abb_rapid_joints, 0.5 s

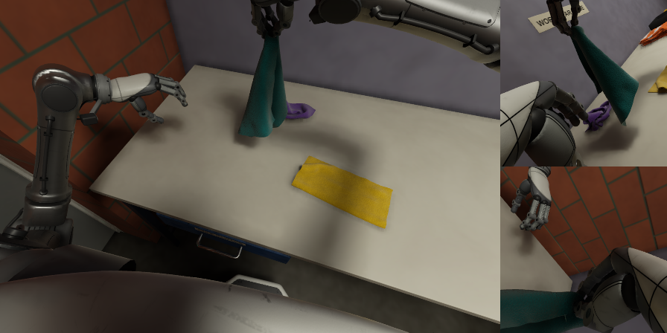R joints 86 40 -59 114 62 -64 13, 640 75 1223, 48 1 -88, 22 97 14, 0, tips 19 49 131, 24 65 136, 6 62 135, -12 56 132. L joints 8 40 20 130 81 -78 -17, 534 331 1042, 30 -33 -90, -60 66 -44, 68, tips 12 -9 134, 25 -93 135, 7 -93 135, -12 -94 131. Torso joints 749. Base. Head 12 55. Camera 126 17 1437, 56 12 -82, 21 -98 0
T_ROB_R: MoveAbsJ [86.4,40.5,-58.7,114.1,62.0,-64.0,12.5], vmax, fine, tool0;
T_ROB_R: g_MoveTo 0.0;
T_ROB_R: Set_thumb [18.5,48.7,131.1];
T_ROB_R: Set_index [23.6,65.4,136.0];
T_ROB_R: Set_middle [6.0,62.1,135.3];
T_ROB_R: Set_ring [-11.5,56.4,131.8];
T_ROB_L: MoveAbsJ [8.0,40.4,19.7,130.4,80.8,-78.5,-16.9], vmax, fine, tool0;
T_ROB_L: g_MoveTo 68.2;
T_ROB_L: Set_thumb [11.8,-8.7,133.6];
T_ROB_L: Set_index [25.2,-93.0,135.2];
T_ROB_L: Set_middle [6.9,-93.2,135.5];
T_ROB_L: Set_ring [-11.6,-93.7,130.9];
Set_torso [749.3];
Set_base [0.0,0.0,0.0];
Set_head [11.9,55.1];

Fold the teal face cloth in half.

T_ROB_R: MoveAbsJ [85.5,51.6,-55.0,119.9,76.6,-63.8,-3.6], vmax, fine, tool0;
T_ROB_R: Set_thumb [20.3,71.6,119.5];
T_ROB_R: Set_index [21.6,43.0,126.8];
T_ROB_R: Set_middle [5.8,52.0,130.3];
T_ROB_R: Set_ring [-11.5,56.3,131.8];
T_ROB_L: MoveAbsJ [10.6,38.0,16.1,129.5,82.5,-77.1,-19.6], vmax, fine, tool0;
T_ROB_L: g_MoveTo 68.6;
T_ROB_L: Set_thumb [12.2,-9.2,133.6];
T_ROB_L: Set_index [25.2,-93.3,135.2];
T_ROB_L: Set_middle [6.9,-93.4,135.5];
T_ROB_L: Set_ring [-11.6,-93.9,130.9];
Set_base [0.0,0.1,0.0];
Set_head [11.8,55.1];
